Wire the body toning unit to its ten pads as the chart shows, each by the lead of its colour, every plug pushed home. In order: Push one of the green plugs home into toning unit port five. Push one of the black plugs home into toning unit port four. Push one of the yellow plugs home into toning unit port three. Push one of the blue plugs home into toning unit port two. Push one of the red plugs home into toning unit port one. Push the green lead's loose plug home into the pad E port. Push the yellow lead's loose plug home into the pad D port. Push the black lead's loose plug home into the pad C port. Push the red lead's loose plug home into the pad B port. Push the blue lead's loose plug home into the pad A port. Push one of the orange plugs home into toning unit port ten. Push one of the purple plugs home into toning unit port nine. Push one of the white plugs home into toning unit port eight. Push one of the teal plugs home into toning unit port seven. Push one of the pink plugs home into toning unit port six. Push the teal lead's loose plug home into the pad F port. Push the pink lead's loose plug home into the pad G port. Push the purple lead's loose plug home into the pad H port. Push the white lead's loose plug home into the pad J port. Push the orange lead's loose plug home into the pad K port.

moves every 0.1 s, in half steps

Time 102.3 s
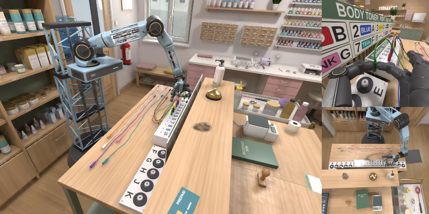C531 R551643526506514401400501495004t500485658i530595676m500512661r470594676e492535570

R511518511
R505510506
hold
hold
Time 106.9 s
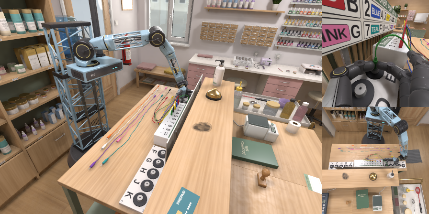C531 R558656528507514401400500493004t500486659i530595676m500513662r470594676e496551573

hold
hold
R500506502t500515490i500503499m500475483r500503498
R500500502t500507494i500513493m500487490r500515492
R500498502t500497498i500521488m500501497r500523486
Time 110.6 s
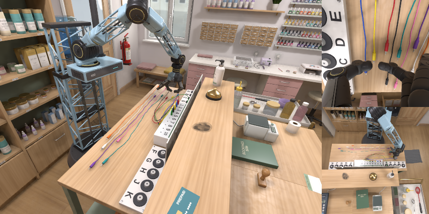C531 R533654567495600501407495536013t500480658i530623659m500517660r470624657e470507514

hold
hold
R497518494502502500500
R495536490502504500500
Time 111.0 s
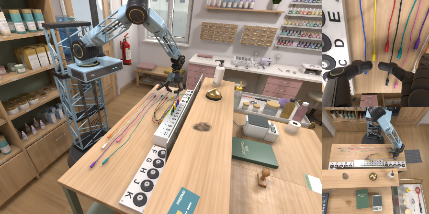C531 R532657566495600502407495536013t500480658i530623659m500517660r470625657e470508513

R495546488
R495542492500502498500
R498532496
R498522498
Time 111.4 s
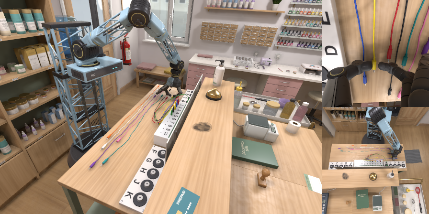C531 R532665565496600502408495538013t500480658i530623659m500517660r470625657e473512513

R500510500
hold
hold
R500500500
hold
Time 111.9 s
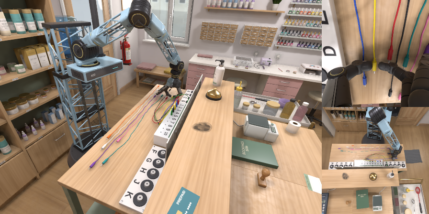C531 R532666565496600502407495538013t500480658i530623659m500517660r470625657e473513513

hold
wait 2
R500502500
hold
hold
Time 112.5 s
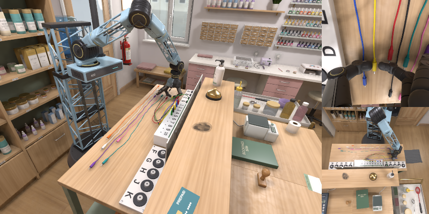C531 R532666565496600502407495538013t500480658i530623659m500517660r470625657e473513513

Rt500504500i500502498m500497500
Rt500505500m500495500
Rt500505500m500495500
Rt500504500m500495500
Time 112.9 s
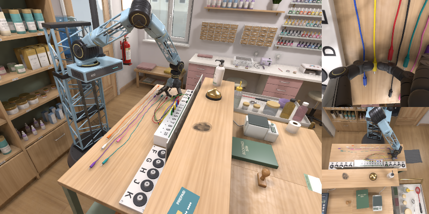C531 R532666565496600502407495538007t500484658i530622659m500514660r470625657e473513513

Rt500504500m500495500
R498502500t500501499m500497499
Rt500504497i500499500m500492495r500495504
R500502500t500507495i500496504m500487492r500493506
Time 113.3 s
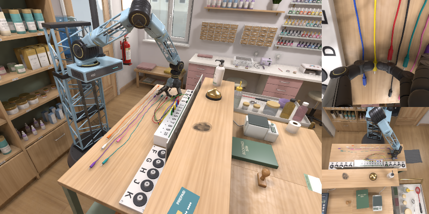C531 R532666565496600502407495538004t500485658i530621660m500512661r470624658e473513513

Rt500508495i500493506m500486492r500492506
Ri500493505r500492506
Ri500493505r500492506
Ri500493505r500492505
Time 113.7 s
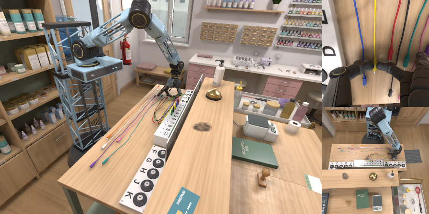C531 R532666565496600502407495538004t500485659i530612667m500512660r470614665e473513513

Ri500493505r500492505
R500494500r500492505
R500482500i500499501r500492505
R502464496494498503500r500492505
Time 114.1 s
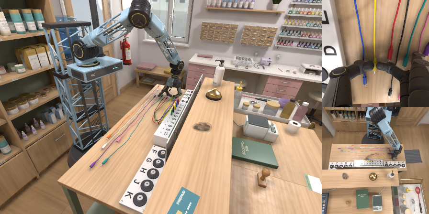C531 R532665565496600502407495538004t500485659i530606671m500512660r470605671e473512513

R503450492484496503500r500491504
R505446489472492507500
R507454487463488508500
R508462483455484510500
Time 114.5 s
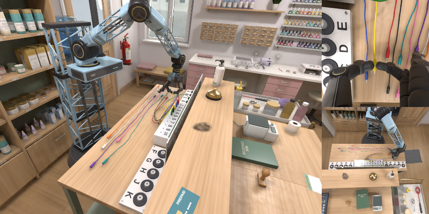C531 R532654562493599485406498533004t500485659i530606671m500512660r470595676e472505523

R510468481453484510500
R508472479451486511500
R508472479451486509500
R510474479451484509500
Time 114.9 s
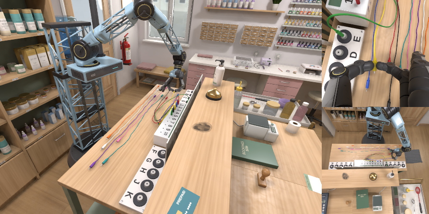C531 R534648557489588454403500523004t500485659i530606671m500512660r470595676e477505541

R512476479451484509500
R516478476451486509500
R520480476451486509500
R524484476450484507500e529550572
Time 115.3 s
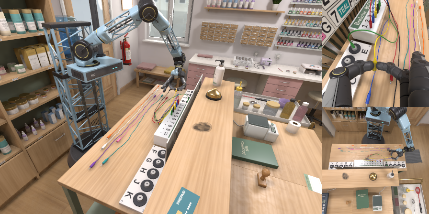C531 R538642552491567427401500513004t500485659i530606671m500511660r470595676e482510557

R530488473450484505500
R539492468450484503500
R551500465450484503500
R561510466452484501500
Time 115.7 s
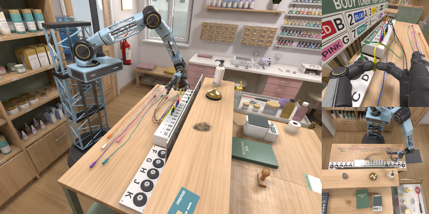C531 R544640546497543410400500503003t500485659i530606671m500511660r470595676e487523570

R567518470456484498500
R558524478464488499500
R543528492476492498500
R528528501488494499500
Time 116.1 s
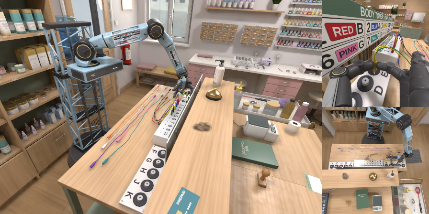C531 R558644541505516401400499495004t500485659i530606671m500511660r470595676e493541580

R516522504e509534505
R508514503
R504508502
hold
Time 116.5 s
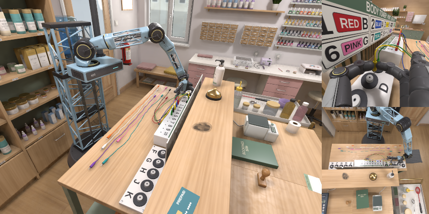C531 R561647541506514401400499494004t500485659i530606671m500511660r470595676e494546580

hold
hold
hold
R504504498t500513492i500503498m500481489r500502500
R508508497t500516489m500476484
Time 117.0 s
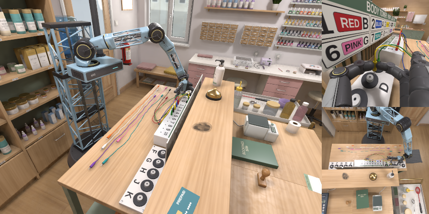C531 R561647542507514401400499493003t500485659i530606671m500511660r470596676e494546581

R510512497t500517489i500502499r500500501
R510512497500498498500t500518488m500475484
R510512497m500476484r500498500
R510510497t500519486m500479487r500500499
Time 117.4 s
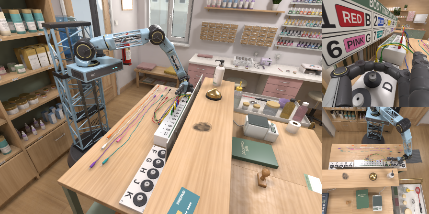C531 R563650541507514401400500493000t500487658i530608670m500504656r470595676e494549581

R508510497t500516489m500481489r500499500
R504508498
Ri500499500
Rt500516489
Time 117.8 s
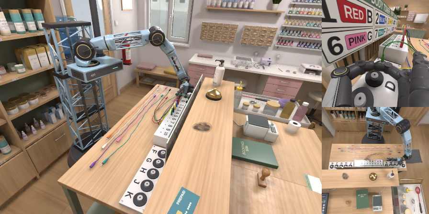C531 R564652541507514401400500493000t500487658i530608670m500504656r470595676e495551581

Ri500498501
Rt500515490i500494504m500482489r500498501
Rt500511492i500492505m500487493r500492503
Rt500507494i500492505m500493496r500491503
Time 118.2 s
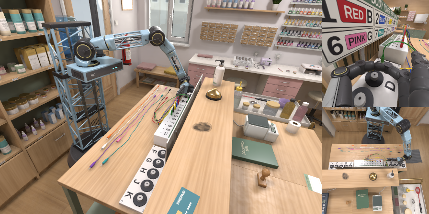C531 R564652541507514401400500493000t500487658i530604673m500505657r470593677e495551581

Rt500503497i500492504m500499500r500491503
Rt500500498i500499501m500504502r500497501
Ri500507496r500510496
Ri500511493r500517493
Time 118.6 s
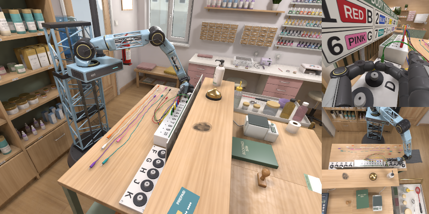C531 R564652541507514401400500493000t500486658i530600675m500507658r470587679e495551581

Ri500513491r500518492
Rt500506497i500513491m500492496r500514493
Rt500511493i500511492m500483489r500507497
Rt500513491i500505496m500481486r500497501
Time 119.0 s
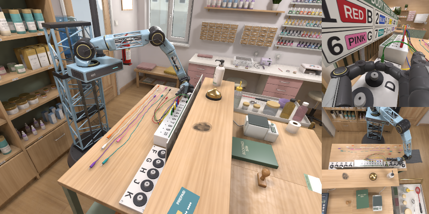C531 R564652541507514401400500493000t500488656i530609670m500506657r470607670e495551581

Rt500508494i500497502m500487491r500492505
Rt500504497i500494504m500493496r500492505
Rt500500499i500494504m500499500r500491504
Rt500497501i500499501m500505502r500492504
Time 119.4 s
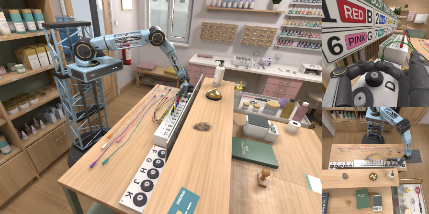C531 R564652541507514401400500493000t500488656i530602674m500506657r470598676e495551581

Rt500497501i500506496r500500499
Ri500510493r500507496
Rt500503499i500512492m500496498r500512493
Rt500498501i500521484m500504502r500528481
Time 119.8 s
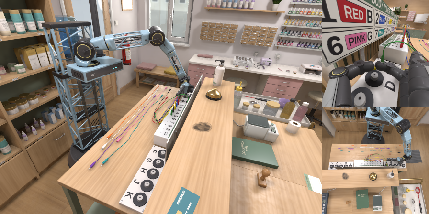C531 R564652541507514401400500493001t500486656i530606671m500510658r470600673e495551581

Rt500501501m500500502
Rt500501501m500500502
R500496504t500494501i500505496m500507501
R499492514t500492500i500503497m500510500
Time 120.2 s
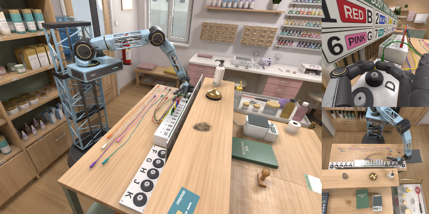C531 R564652541507514401400500493002t500486657i530623659m500511660r470624657e495551581

R494484527m500508500
R489474535502502500500t500496500
R477458536512506501500e491448487
R456440528526510502500e484406455
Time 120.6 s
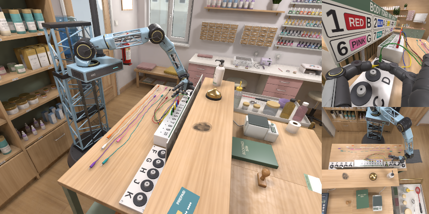C531 R562647548506517402400500494017t500479657i530624657m500519660r470624657e493546582

R443430517536514503500t500499501m500501500e474380438
R443440509544516502500t500495501m500505500
R450458505548518499500t500492500m500508500
R458474500552520497500t500489501m500510500
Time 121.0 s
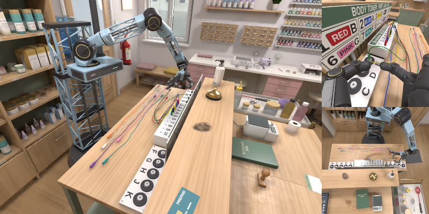C531 R552636551499540409400500501022t500476658i530625657m500522660r470624657e487521568

R462480498554522497500t500489500m500511500
R466484497554520497500t500488505m500512505
R468488497554520497500t500488510m500512510
R468490497554520497500t500489513m500510513
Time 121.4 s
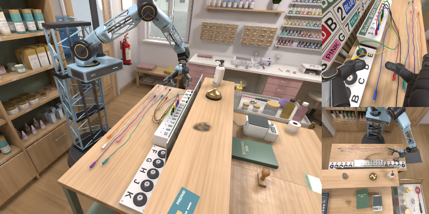C531 R543633551489573433401499516053t500461662i530625657m500538665r470624657e479506550

R467492495554520497500t500493511m500507510
R467496495554518495500e447462386
R465500495556518495500t500497503e445468389
R459508496556520495500t500499501m500500501e443466407
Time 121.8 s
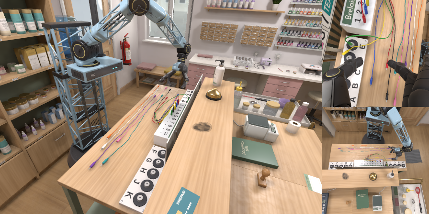C531 R535633551485593465404494527069t500453674i530625657m500545675r470624657e468497529

R457514496554520495500t500501499e445466425
R452528499548518495500e453484424
R454538498540514494500t500501499
R460542500528510495500
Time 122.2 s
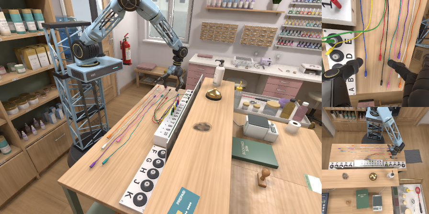C531 R526638552486599498407488536068t500453674i530625657m500545676r470624657e459493515

R470534501516506498500
R484520502
hold
hold
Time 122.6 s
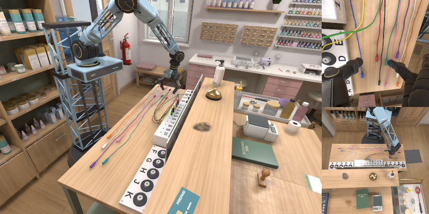C531 R522643552487599505408486537069t500453674i530625657m500545676r470624657e458495510

hold
hold
R502506498500508500500
R506514497500514500500
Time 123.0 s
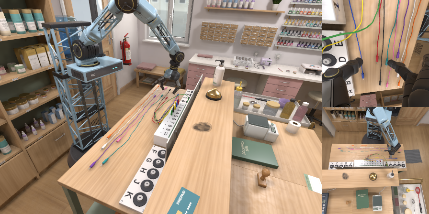C531 R522644552487599506410486540069t500453674i530625657m500545676r470624657e458495510

R510524497500522500500
R512528495500530500500
R511532489500534500500
R513532485500532498500
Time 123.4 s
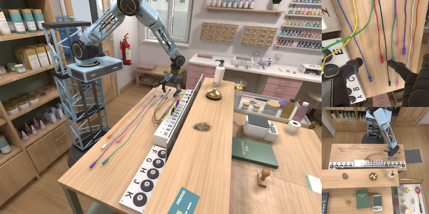C531 R525650550488599508420486559069t500453674i530625657m500545676r470624657e461498510

R510528475500524498500
R507520469500516500500
R503514464500508500500
R501510464
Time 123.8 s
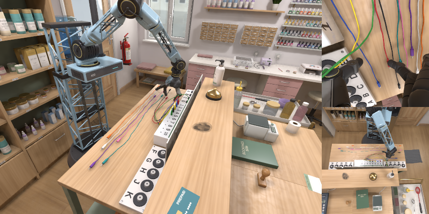C531 R526654544490599510427486567069t500453674i530625657m500545676r470624657e462501508

R501506466
R501504470
R500504476
R500502484
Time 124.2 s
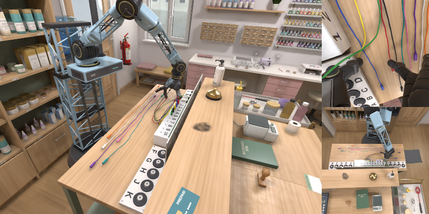C531 R526655538490599510427486566069t500453674i530625657m500545676r470624657e461502505

R499502492
R500500496
hold
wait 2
R500502500
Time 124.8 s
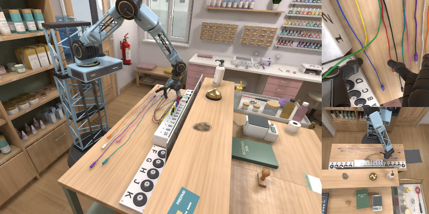C531 R527655537490599509426486566069t500453674i530625657m500545676r470624657e460502504

R500508500
R498516502
R498520502
R498520500
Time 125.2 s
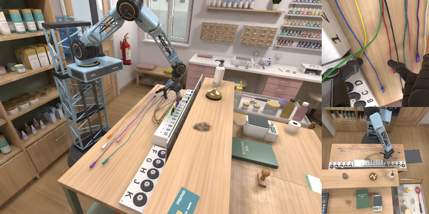C531 R526658538490599509426486566069t500453674i530625657m500545676r470624657e462504504

R500516500
R498514500
R498510500
R498504500
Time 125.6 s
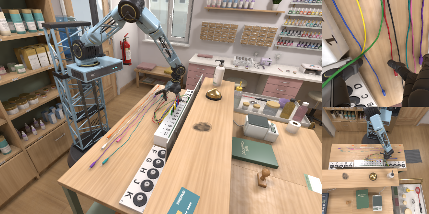C531 R526661538490599509426486566068t500453673i530625657m500545676r470624657e463505504

Rt500499500
hold
hold
hold
R496502504
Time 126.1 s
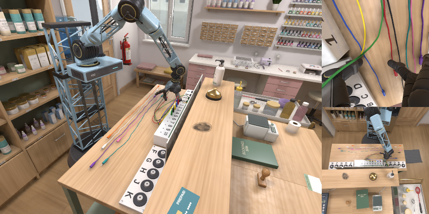C531 R526661538490599509426487566069t500453673i530625657m500545676r470624657e463505504

R491502509
R485502513
R481502516
R480502518
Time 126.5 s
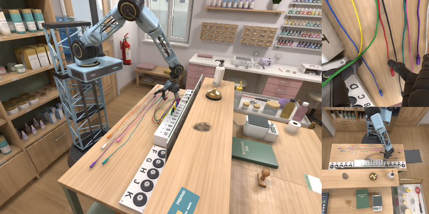C531 R523661540491599509426487566071t500451673i530625657m500545676r470624657e463504506

R480502518t500502500
R482502520
R480504520t500503500
R480504520
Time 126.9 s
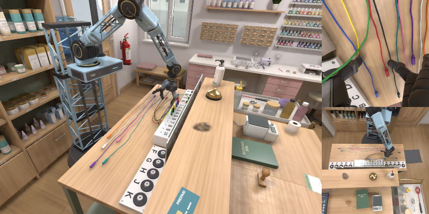C531 R520661544491599509426487567071t500451673i530625657m500545676r470624657e462502508

R480502518
R478502518t500504501
R478504518
R480504520t500504500
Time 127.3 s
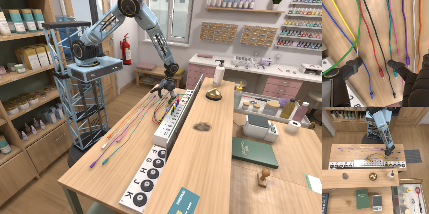C531 R516661548491599509426487566071t500451674i530625657m500545676r470624657e462500510

R480504520
R478504520t500505500
R478502520t500505500
R478502520
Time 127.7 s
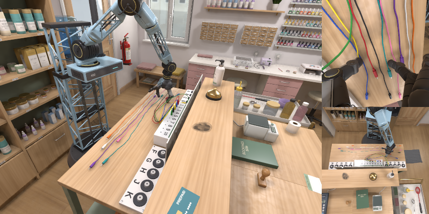C531 R512661552491599509426487566068t500453674i530625657m500545676r470624657e462498512

R480504520
R480504518t500503499
R480502518
R481502516
